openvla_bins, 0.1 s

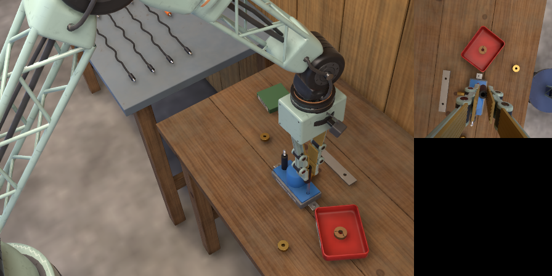R 244 72 1174, 12 65 75, -85 45 -26, 17. Camera 1140, -12 -64 -76

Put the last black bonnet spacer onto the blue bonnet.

129 126 131 128 128 128 13
